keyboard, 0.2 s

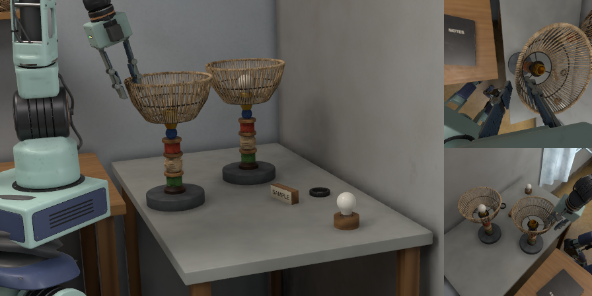R -246 285 1839, 25 96 14, 83 -29 48, 34. Base. Camera 1350, -1 24 97, 100 4 0

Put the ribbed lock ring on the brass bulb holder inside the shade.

> a3 r14 s2
